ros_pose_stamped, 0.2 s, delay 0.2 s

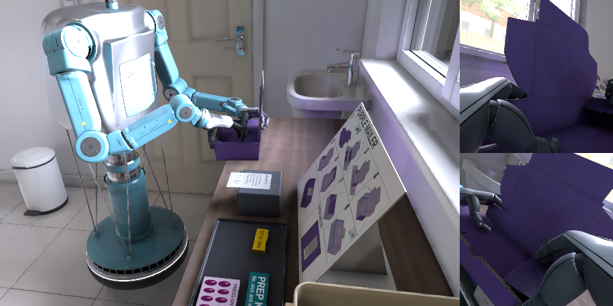R 489 -54 61, 3 33 -94, 84 50 20, 89, tips 16 -4 125, 21 98 126, 5 101 125. L 536 144 25, 28 -85 -44, -86 -2 -50, 50, tips 21 -16 124, 20 -82 125, 4 -81 125. Base. Camera 870 -1091 586, -30 84 -46, 95 32 -4
right_pose: {position: {x: 0.4887, y: -0.0539, z: 0.0615}, orientation: {x: -0.477, y: -0.863, z: -0.155, w: 0.067}}
right_gripper: {position: 0.0887}
right_thumb: {thumb_x: 0.0160, thumb_y: -0.0043, thumb_z: 0.1246}
right_index: {index_x: 0.0210, index_y: 0.0979, index_z: 0.1256}
right_middle: {middle_x: 0.0047, middle_y: 0.1008, middle_z: 0.1247}
left_pose: {position: {x: 0.5361, y: 0.1436, z: 0.0252}, orientation: {x: 0.510, y: -0.678, z: 0.501, w: 0.171}}
left_gripper: {position: 0.0497}
left_thumb: {thumb_x: 0.0207, thumb_y: -0.0164, thumb_z: 0.1240}
left_index: {index_x: 0.0199, index_y: -0.0816, index_z: 0.1253}
left_middle: {middle_x: 0.0043, middle_y: -0.0807, middle_z: 0.1248}
base: {forward: 0.0000, left: 0.0000, turn_left: 0.000}

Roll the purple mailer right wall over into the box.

right_pose: {position: {x: 0.4836, y: -0.0720, z: 0.0568}, orientation: {x: -0.347, y: -0.930, z: -0.109, w: 0.047}}
right_gripper: {position: 0.0767}
right_thumb: {thumb_x: 0.0152, thumb_y: 0.0032, thumb_z: 0.1257}
right_index: {index_x: 0.0210, index_y: 0.0933, index_z: 0.1264}
right_middle: {middle_x: 0.0039, middle_y: 0.0952, middle_z: 0.1258}
left_pose: {position: {x: 0.5360, y: 0.1425, z: 0.0223}, orientation: {x: 0.509, y: -0.682, z: 0.497, w: 0.169}}
left_gripper: {position: 0.0532}
left_thumb: {thumb_x: 0.0147, thumb_y: -0.0126, thumb_z: 0.1248}
left_index: {index_x: 0.0211, index_y: -0.0808, index_z: 0.1254}
left_middle: {middle_x: 0.0043, middle_y: -0.0808, middle_z: 0.1248}
base: {forward: 0.0001, left: -0.0001, turn_left: 0.000}
